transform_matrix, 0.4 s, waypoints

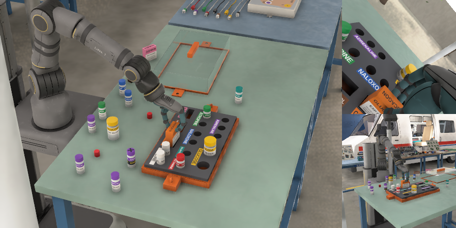R 522 -51 89, 0 0 -100, 100 0 0, 19, tips 13 22 104, 18 54 105, 3 54 106. Camera 1003 -1361 1120, -29 77 -58, 94 34 -1
matrix: -0.004 1.000 0.003 0.522 1.000 0.004 0.003 -0.051 0.003 0.003 -1.000 0.089; gripper: 0.019; thumb: 0.013 0.022 0.104; index: 0.018 0.054 0.105; middle: 0.003 0.054 0.106

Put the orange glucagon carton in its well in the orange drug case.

matrix: -0.056 0.998 0.041 0.521 0.998 0.056 -0.012 -0.050 -0.014 0.041 -0.999 0.086; gripper: 0.004; thumb: 0.014 0.035 0.101; index: 0.017 0.048 0.103; middle: 0.003 0.047 0.103
